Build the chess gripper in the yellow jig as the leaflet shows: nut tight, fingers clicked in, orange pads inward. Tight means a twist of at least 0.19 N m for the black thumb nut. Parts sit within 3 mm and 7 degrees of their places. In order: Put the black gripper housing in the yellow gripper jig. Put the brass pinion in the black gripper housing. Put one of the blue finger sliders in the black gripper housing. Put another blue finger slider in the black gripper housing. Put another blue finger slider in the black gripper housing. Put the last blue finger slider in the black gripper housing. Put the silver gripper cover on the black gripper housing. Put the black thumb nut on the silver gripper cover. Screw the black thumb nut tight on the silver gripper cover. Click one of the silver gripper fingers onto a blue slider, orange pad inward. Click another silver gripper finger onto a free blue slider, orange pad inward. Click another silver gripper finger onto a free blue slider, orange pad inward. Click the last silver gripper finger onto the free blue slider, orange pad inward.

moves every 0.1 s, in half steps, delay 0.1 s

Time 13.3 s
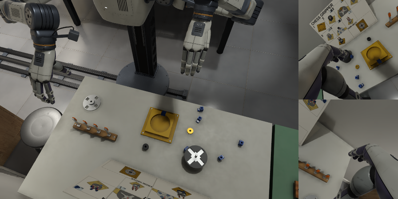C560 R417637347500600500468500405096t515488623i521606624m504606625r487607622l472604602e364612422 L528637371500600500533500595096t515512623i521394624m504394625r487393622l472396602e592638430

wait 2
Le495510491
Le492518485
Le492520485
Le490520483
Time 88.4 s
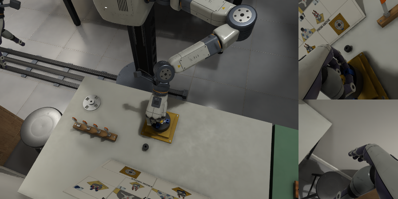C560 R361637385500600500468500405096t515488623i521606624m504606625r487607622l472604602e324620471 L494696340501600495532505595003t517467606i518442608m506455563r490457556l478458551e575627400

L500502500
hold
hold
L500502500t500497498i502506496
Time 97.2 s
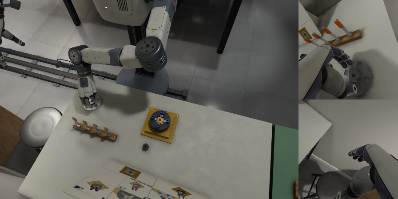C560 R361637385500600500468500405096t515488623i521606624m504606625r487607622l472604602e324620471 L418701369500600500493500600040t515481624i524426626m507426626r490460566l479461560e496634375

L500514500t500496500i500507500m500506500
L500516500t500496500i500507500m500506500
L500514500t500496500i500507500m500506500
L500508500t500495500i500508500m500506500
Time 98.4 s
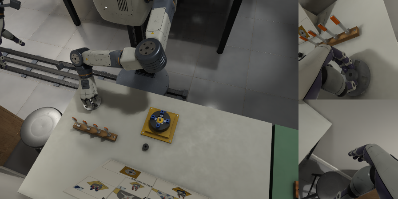C560 R361637385500600500468500405096t515488623i521606624m504606625r487607622l472604602e324620471 L418704369500600500493500600022t515475624i524438626m506437625r490460563l479461557e495636375

L500484500r500500497l500500498
L500482500r500500497l500500498
L500488500
L500494500
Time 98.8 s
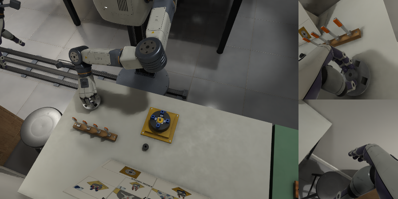C560 R361637385500600500468500405096t515488623i521606624m504606625r487607622l472604602e324620471 L418701369500600500493500600022t514474624i524438626m506436625r490460559l479460554e496635375

Lt502488497i498507498r500499498l500499498
hold
L502498498
L513484495500498500500r499499499l500499499
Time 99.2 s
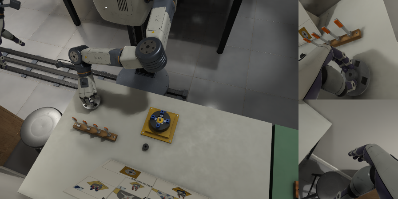C560 R361637385500600500468500405096t515488623i521606624m504606625r487607622l472604602e324620471 L418701369500600500493500600022t514474624i524438626m506436625r490459557l479459552e496635375

L527468489500496500500
L553458480500492500500e547472491
L575458472500488500500i499508498r500498499e572466490
L588460467500486500500e583468491
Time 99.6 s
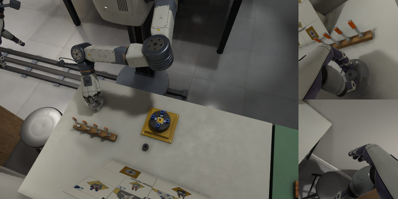C560 R361637385500600500468500405096t515488623i521606624m504606625r487607622l472604602e324620471 L427694366500600499488501599022t515474624i524438626m506436625r490459556l478458551e502631374

L592464466502486500500e585476499
L592466464500486500500e590482504
L595470462500486500500e587482510
L594474464500486498500e589482514
